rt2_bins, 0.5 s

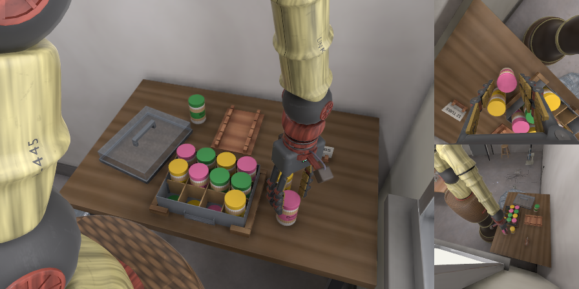R 501 -45 89, 0 0 -100, -91 41 0, 61. Base. Camera 46 -237 766, 52 45 -72, 63 -78 -4

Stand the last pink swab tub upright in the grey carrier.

0 127 128 126 128 127 128 169 128 128 128
